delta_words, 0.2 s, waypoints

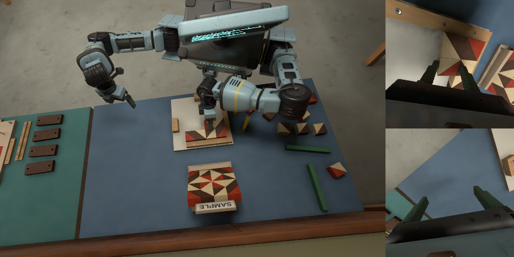R -395 766 460, 0 100 1, 96 0 -27, 110. L 2 873 393, 2 96 -28, 9 -28 -96, 53. Base. Camera 937, -8 92 39, 100 9 0

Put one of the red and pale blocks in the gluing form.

R right 0 tipnear 1 L left 1 up 7 away 2 tipaway 0 close 1 B500500500
